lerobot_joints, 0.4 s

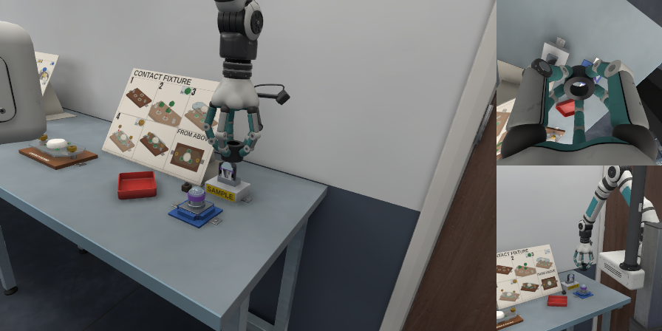R joints -12 37 111 -1 32 -154, 542 102 160, 0 -1 -100, -97 23 -1, 44, tips 0 -31 146, 29 -10 146, 18 24 146, -18 24 145, -29 -10 146. Torso joints 810. Base. Camera 119 -357 370, 67 64 -38, 71 -69 8
{"j1.pos": -12.0, "j2.pos": 37.0, "j3.pos": 111.1, "j4.pos": -0.7, "j5.pos": 31.5, "j6.pos": -154.0, "grip.pos": 28, "thumb_x.pos": 0.0, "thumb_y.pos": -30.5, "thumb_z.pos": 145.7, "index_x.pos": 28.8, "index_y.pos": -9.7, "index_z.pos": 145.6, "middle_x.pos": 17.8, "middle_y.pos": 24.1, "middle_z.pos": 145.8, "ring_x.pos": -17.6, "ring_y.pos": 24.2, "ring_z.pos": 145.5, "little_x.pos": -28.7, "little_y.pos": -9.7, "little_z.pos": 145.7, "t1.pos": 809.7, "forward.pos": 0.0, "left.pos": 0.0, "turn_left.pos": 0.0}

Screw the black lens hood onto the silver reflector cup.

{"j1.pos": -17.1, "j2.pos": 31.6, "j3.pos": 122.0, "j4.pos": -0.8, "j5.pos": 26.3, "j6.pos": -160.0, "grip.pos": 19, "thumb_x.pos": 0.0, "thumb_y.pos": -21.6, "thumb_z.pos": 142.3, "index_x.pos": 16.1, "index_y.pos": -4.9, "index_z.pos": 140.4, "middle_x.pos": 9.5, "middle_y.pos": 13.1, "middle_z.pos": 140.6, "ring_x.pos": -10.5, "ring_y.pos": 13.3, "ring_z.pos": 140.5, "little_x.pos": -15.5, "little_y.pos": -4.7, "little_z.pos": 140.3, "t1.pos": 809.7, "forward.pos": 0.1, "left.pos": 0.0, "turn_left.pos": 0.0}
